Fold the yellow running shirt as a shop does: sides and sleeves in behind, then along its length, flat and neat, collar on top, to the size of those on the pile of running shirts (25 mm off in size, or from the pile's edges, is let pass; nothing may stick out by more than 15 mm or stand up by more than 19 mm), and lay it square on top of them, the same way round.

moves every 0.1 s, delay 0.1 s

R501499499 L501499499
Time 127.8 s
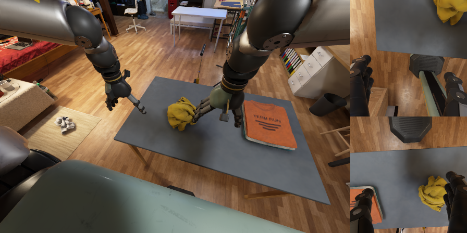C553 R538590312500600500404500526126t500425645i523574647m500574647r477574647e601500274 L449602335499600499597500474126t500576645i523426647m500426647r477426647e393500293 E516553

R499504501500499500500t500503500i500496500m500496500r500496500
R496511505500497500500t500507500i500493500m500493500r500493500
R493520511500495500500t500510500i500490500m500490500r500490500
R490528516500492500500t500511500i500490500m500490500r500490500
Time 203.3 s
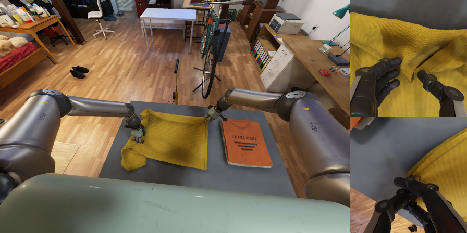C555 R563690376478596515441499419000t500509640i523485638m500522652r477486639e595574306 L440704341500600500534500594029t500524645i523481647m500477646r477478646e400576310 E505555

Lt500495500i500506500m500504500r500504500
Lt500495500i500506500m500504500r500504500
Lt500495500i500506500m500504501r500504501
Lt500495500i500506499m500504500r500504500
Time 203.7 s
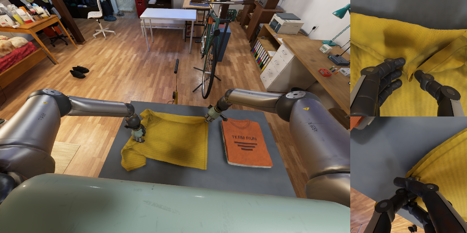C555 R563690376478596515441499419000t500508640i523485638m500522652r477486639e595574306 L440704341500600500534500594020t500519645i523486647m500481646r477482646e400576310 E505555

Lt500495500i500506500m500504500r500505500
Lt500495500i500506500m500505500r500506500
Lt500495500i500505500m500505500r500505500
Lt500495500i500506500m500505500r500505500
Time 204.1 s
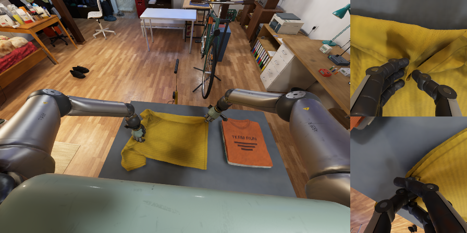C555 R563690376478596515441499419000t500508640i523485638m500522652r477486639e595574306 L440704341500600500534500594011t500514645i523492647m500485647r477488647e400576310 E505555

Lt500495500i500506500m500505500r500506500
Lt500495500i500506500m500505500
Lt500495500m500505500r500506500
Lt500495500m500505500r500506500
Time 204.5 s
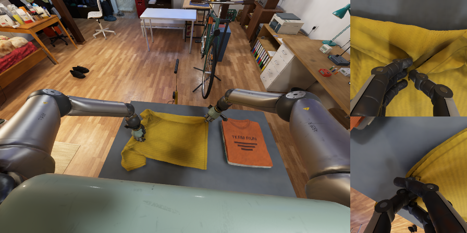C555 R563690376478596515441499419000t500509639i523485638m500522652r477486639e595574306 L440704341500600500534500594001t500509645i523499647m500490647r477493647e400576310 E505555

Lt500494500m500506500r500506500
Lt500494499m500507499
Lt500494499m500509499
Lt500487494i500505497m500510496r500506497
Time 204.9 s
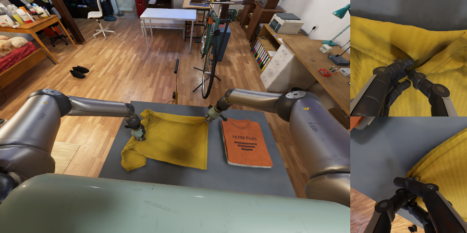C555 R563690376478596515441499419000t500508640i523485638m500522652r477486639e595574306 L440704341500600500534500594000t500507646i523500647m500491649r477499647e400576310 E505555

Lt500476486i500511494m500517492r500512494
Lt500467477i500516491m500523488r500517491
Lt500472480r500513493
Li500507496r500507496
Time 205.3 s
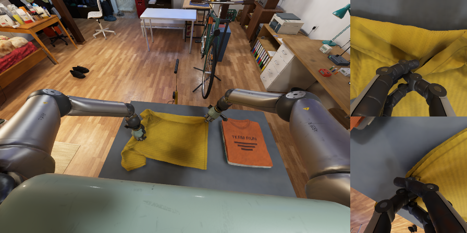C555 R563690376478596515441499419000t500508640i523485638m500522652r477486639e595574306 L440704341500600500534500594000t500495641i523514640m500487650r477514640e400576310 E505555

Lt500480485
hold
Li500499500m500528487r500499500
Lt500482486m500528488
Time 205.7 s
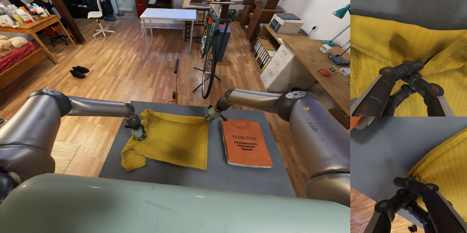C555 R563690376478596515441499419000t500508639i523485638m500522652r477486639e595574306 L440704341500600500534500594000t500494641i523516638m500485650r477516639e400576310 E505555

L499497499t500491492i500489504m500517492r500489504
L498494500t500514502i500471508m500495498r500471508
L497492500t500538504i500459508m500484497r500459508
L497492500t500538504i500459505r500459505
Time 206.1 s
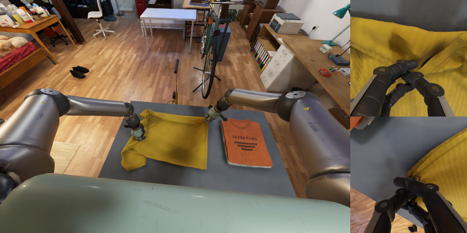C555 R563690376478596515441499419000t500508640i523485638m500522652r477486639e595574306 L439702341500600500534500594000t500498641i523500644m500485649r477500644e399575310 E505555

L498492500t500533503m500482498
L498493500t500519500i500484500m500489499r500484500
L498495500t500509498
hold
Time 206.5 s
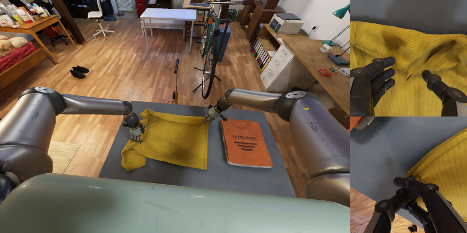C555 R563690376478596515441499419000t500509640i523485638m500522652r477486639e595574306 L438700342500600500534500594052t500536646i523466647m500465647r477466647e397573309 E505555

hold
Li500499500
hold
hold
L499506499
